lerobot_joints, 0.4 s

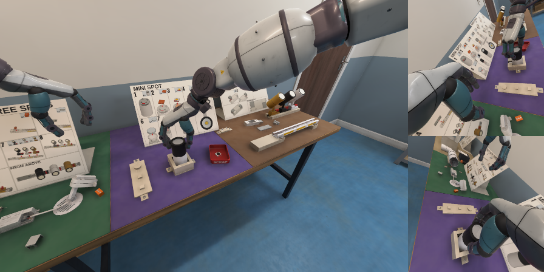R joints 163 29 -135 104 -38 28 146, 726 0 921, -1 0 -100, 32 95 -1, 49, tips 22 22 153, 34 92 154, 9 91 154. L joints 150 69 -101 107 101 -62 4, 729 314 1034, -1 0 -100, -81 58 0, 55, tips 22 -20 153, 33 -95 155, 9 -95 155. Torso joints 293. Base. Camera 262 -16 1261, 82 -15 -56, -18 -98 0
{"right_j1.pos": 162.8, "right_j2.pos": 28.8, "right_j3.pos": -135.4, "right_j4.pos": 104.0, "right_j5.pos": -38.1, "right_j6.pos": 27.9, "right_j7.pos": 145.9, "right_grip.pos": 41, "right_thumb_x.pos": 21.7, "right_thumb_y.pos": 22.0, "right_thumb_z.pos": 153.2, "right_index_x.pos": 33.5, "right_index_y.pos": 92.0, "right_index_z.pos": 154.3, "right_middle_x.pos": 8.8, "right_middle_y.pos": 91.4, "right_middle_z.pos": 154.3, "left_j1.pos": 150.5, "left_j2.pos": 68.6, "left_j3.pos": -101.0, "left_j4.pos": 107.2, "left_j5.pos": 100.5, "left_j6.pos": -62.3, "left_j7.pos": 3.5, "left_grip.pos": 46, "left_thumb_x.pos": 21.8, "left_thumb_y.pos": -20.3, "left_thumb_z.pos": 153.2, "left_index_x.pos": 33.5, "left_index_y.pos": -95.3, "left_index_z.pos": 154.9, "left_middle_x.pos": 9.0, "left_middle_y.pos": -95.4, "left_middle_z.pos": 154.8, "t1.pos": 292.7, "forward.pos": 0.0, "left.pos": 0.0, "turn_left.pos": 0.0}

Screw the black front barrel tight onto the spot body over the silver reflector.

{"right_j1.pos": 153.8, "right_j2.pos": 32.8, "right_j3.pos": -123.9, "right_j4.pos": 99.1, "right_j5.pos": -40.5, "right_j6.pos": 40.5, "right_j7.pos": 133.9, "right_grip.pos": 44, "right_thumb_x.pos": 21.0, "right_thumb_y.pos": 19.7, "right_thumb_z.pos": 153.4, "right_index_x.pos": 33.7, "right_index_y.pos": 94.1, "right_index_z.pos": 154.3, "right_middle_x.pos": 8.8, "right_middle_y.pos": 93.8, "right_middle_z.pos": 154.5, "left_j1.pos": 150.4, "left_j2.pos": 68.5, "left_j3.pos": -101.0, "left_j4.pos": 107.1, "left_j5.pos": 100.5, "left_j6.pos": -62.3, "left_j7.pos": 3.5, "left_grip.pos": 46, "left_thumb_x.pos": 21.7, "left_thumb_y.pos": -20.5, "left_thumb_z.pos": 153.2, "left_index_x.pos": 33.5, "left_index_y.pos": -95.7, "left_index_z.pos": 154.5, "left_middle_x.pos": 8.9, "left_middle_y.pos": -96.1, "left_middle_z.pos": 154.3, "t1.pos": 292.6, "forward.pos": 0.1, "left.pos": -0.1, "turn_left.pos": 0.0}
